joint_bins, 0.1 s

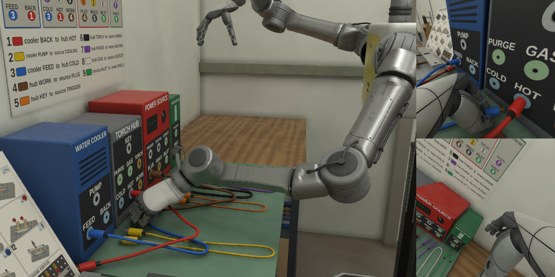R joints 95 42 -50 89 -113 100 -120, 635 -31 452, 0 0 -100, 100 0 0, 104, tips 9 -10 133, 25 112 135, 7 113 135, -11 113 131. L joints 21 46 -26 82 10 -50 109, 736 488 16, 52 -31 -80, -48 -87 2, 5, tips 16 -36 135, 17 -67 137, 7 -47 80, -11 -44 71. Torso joints 739. Base. Camera 339 1410 507, 21 -94 -27, -97 -22 0

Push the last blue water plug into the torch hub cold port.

128 128 128 128 128 128 128 255 128 128 128 128 128 128 128 128 128 128 128 128 128 128 128 128 128 128 128 0 129 126 127 128 131 127 128 128 128 128 128 128 128 128 128 128
